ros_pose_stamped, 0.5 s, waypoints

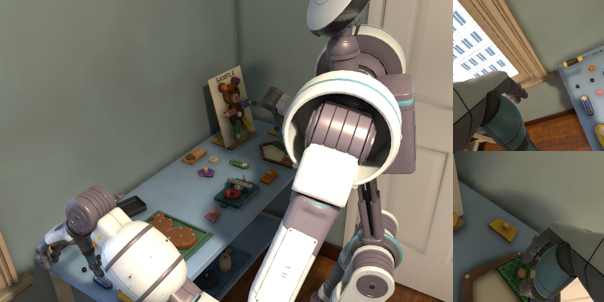R 363 -742 65, -3 4 -100, -30 -95 -3, 29, tips 21 34 153, 34 86 155, 9 81 154. L 625 396 241, 0 0 -100, -100 0 0, 119, tips 21 13 152, 30 -130 154, 6 -130 154. Base. Camera -65 1046 1045, 32 -81 -50, -94 -34 -4
right_pose: {position: {x: 0.3632, y: -0.7419, z: 0.0645}, orientation: {x: -0.988, y: 0.152, z: 0.017, w: 0.019}}
right_gripper: {position: 0.0289}
right_thumb: {thumb_x: 0.0210, thumb_y: 0.0345, thumb_z: 0.1533}
right_index: {index_x: 0.0337, index_y: 0.0862, index_z: 0.1546}
right_middle: {middle_x: 0.0090, middle_y: 0.0814, middle_z: 0.1544}
left_pose: {position: {x: 0.6247, y: 0.3963, z: 0.2409}, orientation: {x: 0.707, y: -0.707, z: 0.000, w: 0.000}}
left_gripper: {position: 0.1190}
left_thumb: {thumb_x: 0.0214, thumb_y: 0.0135, thumb_z: 0.1519}
left_index: {index_x: 0.0300, index_y: -0.1296, index_z: 0.1536}
left_middle: {middle_x: 0.0058, middle_y: -0.1301, middle_z: 0.1545}
base: {forward: 0.0000, left: 0.0000, turn_left: 0.000}

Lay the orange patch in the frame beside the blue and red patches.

right_pose: {position: {x: 0.3339, y: -0.6212, z: 0.1045}, orientation: {x: -1.000, y: 0.021, z: -0.005, w: 0.001}}
right_gripper: {position: 0.0269}
right_thumb: {thumb_x: 0.0210, thumb_y: 0.0346, thumb_z: 0.1533}
right_index: {index_x: 0.0338, index_y: 0.0816, index_z: 0.1551}
right_middle: {middle_x: 0.0090, middle_y: 0.0818, middle_z: 0.1545}
left_pose: {position: {x: 0.6242, y: 0.3967, z: 0.2407}, orientation: {x: 0.707, y: -0.707, z: 0.000, w: 0.000}}
base: {forward: -0.0001, left: 0.0000, turn_left: 0.000}
